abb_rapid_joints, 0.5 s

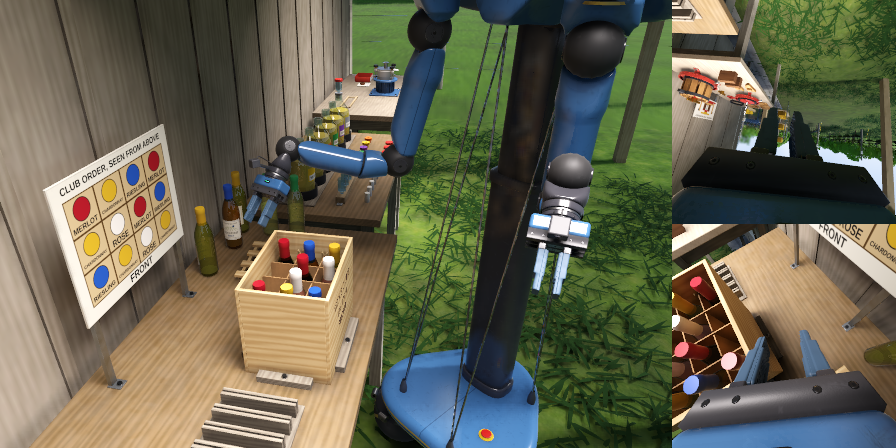R joints 35 5 100 34 -76 130, 546 -395 286, 68 19 -71, 27 -96 0, 44. L joints 26 -11 142 0 -79 0, 443 391 433, 71 34 -62, -43 90 -1, 20. Torso joints 812. Base. Camera 1138 699 922, -55 -69 -47, -77 63 -2
T_ROB_R: MoveAbsJ [35.2,5.1,100.1,34.2,-76.0,129.9], vmax, fine, tool0;
T_ROB_R: g_MoveTo 43.9;
T_ROB_L: MoveAbsJ [26.0,-11.4,142.3,0.5,-79.4,-0.1], vmax, fine, tool0;
T_ROB_L: g_MoveTo 20.0;
Set_torso [811.9];
Set_base [0.0,0.0,0.0];

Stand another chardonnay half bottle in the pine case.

T_ROB_R: MoveAbsJ [43.1,16.7,84.0,33.2,-70.0,130.0], vmax, fine, tool0;
T_ROB_L: MoveAbsJ [26.0,-11.4,142.3,0.4,-79.4,0.0], vmax, fine, tool0;
Set_base [0.1,0.0,0.0];
